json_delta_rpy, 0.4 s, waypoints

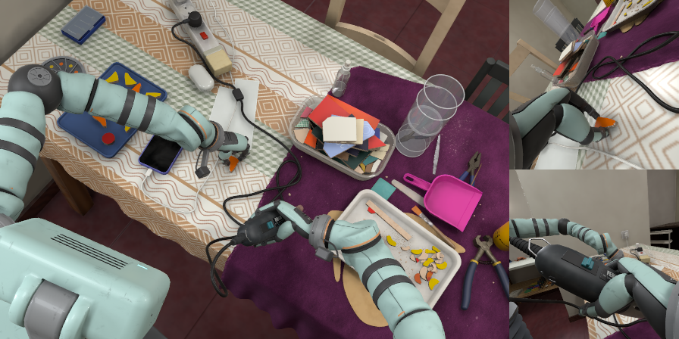R 445 -24 155, -73 49 -48, 48 86 16, 14, tips 7 15 106, 21 47 104, 4 34 92. L 593 141 12, -1 0 -100, -87 48 0, 9, tips 13 -24 105, 13 -55 106, 5 -37 58. Base. Camera 126 -202 1155, 38 23 -90, 63 -77 7

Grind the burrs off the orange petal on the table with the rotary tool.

{"right": {"position": {"x": 0.2, "y": 0.0, "z": 1.0}, "rotation": {"roll": -0.2, "pitch": -0.2, "yaw": 0.0}, "grip": 0.00, "thumb": {"thumb_x": 2.9, "thumb_y": 15.2, "thumb_z": -0.7}, "index": {"index_x": -4.1, "index_y": -14.1, "index_z": -5.6}, "middle": {"middle_x": 0.7, "middle_y": -4.5, "middle_z": -4.6}}, "left": {"position": {"x": -2.1, "y": -3.1, "z": 1.1}, "rotation": {"roll": 0.1, "pitch": -0.1, "yaw": -16.2}, "grip": 0.00, "thumb": {"thumb_x": 0.3, "thumb_y": -5.1, "thumb_z": -1.5}, "index": {"index_x": 0.7, "index_y": 6.0, "index_z": -1.3}, "middle": {"middle_x": -0.1, "middle_y": 0.1, "middle_z": 0.6}}, "base": {"forward": 0.0, "left": -0.1, "turn_left": 0.0}}
